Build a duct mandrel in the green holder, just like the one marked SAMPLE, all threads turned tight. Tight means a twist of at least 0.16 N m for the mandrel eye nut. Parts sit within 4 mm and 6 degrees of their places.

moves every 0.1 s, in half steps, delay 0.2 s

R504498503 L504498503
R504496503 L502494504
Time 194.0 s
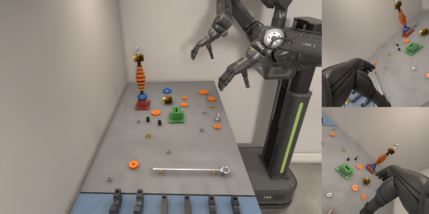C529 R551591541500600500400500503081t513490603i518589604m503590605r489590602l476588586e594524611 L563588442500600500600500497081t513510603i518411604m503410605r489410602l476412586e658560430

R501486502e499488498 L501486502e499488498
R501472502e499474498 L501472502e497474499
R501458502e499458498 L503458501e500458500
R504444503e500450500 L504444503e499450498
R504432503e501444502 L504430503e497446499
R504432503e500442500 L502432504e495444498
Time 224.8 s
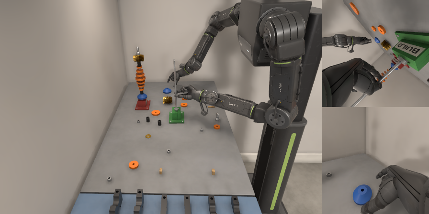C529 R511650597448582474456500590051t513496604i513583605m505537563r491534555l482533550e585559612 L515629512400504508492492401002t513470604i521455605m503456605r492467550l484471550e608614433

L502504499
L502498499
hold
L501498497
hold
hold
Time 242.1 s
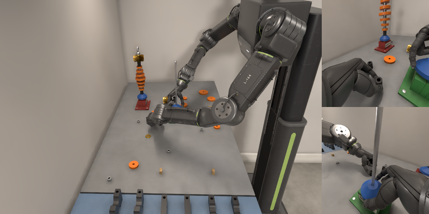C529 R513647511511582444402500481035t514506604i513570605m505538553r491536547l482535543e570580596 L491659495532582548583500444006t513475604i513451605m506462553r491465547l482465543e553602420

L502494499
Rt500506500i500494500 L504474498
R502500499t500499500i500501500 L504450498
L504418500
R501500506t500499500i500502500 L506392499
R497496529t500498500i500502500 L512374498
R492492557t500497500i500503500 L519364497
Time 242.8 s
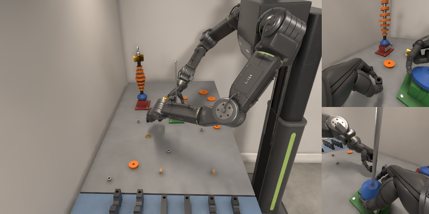C529 R513647511511582444402500481038t514504604i513572605m505538553r491536547l482535543e570580596 L491650495532582548583500444006t513475604i513451605m506462553r491465547l482465543e553601416

R495490591500506500500t500493500i500508500m500499504r500499503l500499503 L523358496
R504486616500512500500t500495500m500498506 L526356497
R524488631500522500500t499497500m500499506r500498504l501498503 L526356497
R542488634500530500500m500500505r500499505l501499504 L528356496
R557492633500536500500m500501504 L527356495
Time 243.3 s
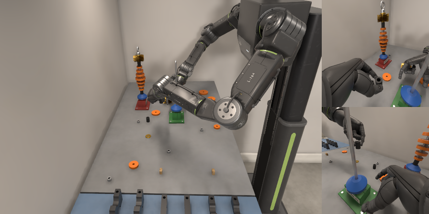C529 R512645526509582443401500485048t513498604i513580605m505536557r491535550l482534546e573574602 L494623494531582548583500445006t513475604i513451605m506462553r491465547l482465543e552596407

R566494633500542500500 L528354496
R570494633502544499500r500500502l500500501 L530356497e457450487
R572494632502544499500l500500501e616458521 L531358503e446430481
R569500626500540500500e606462510 L540370519e439416484
R563508616500536500500e600478500 L547388536e440416494
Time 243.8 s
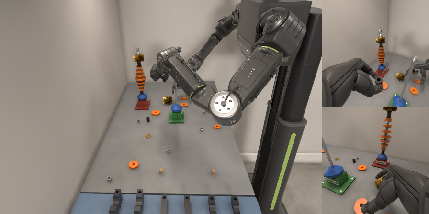C529 R523644553494582443401500511049t513497604i513581605m505537562r491534555l482533549e596567611 L499595494531582548583500445006t513475604i513451605m506462553r491465547l482465543e546589403

R549528581502528499500e577508487 L551420547e448430508
R531542544503520501500e551534481 L547448549e461456521
R516538516e527536483 L534474536e475478521
Re512524489 L518488520
hold
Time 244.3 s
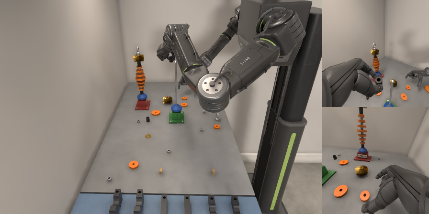C529 R532648571482582445405500531049t513497604i513581605m505537562r491534556l482533550e614564611 L508577502532582547583500445006t513475604i513451605m506462553r491465547l482465543e535574402

hold
R504500498 L504498498
hold
hold
hold
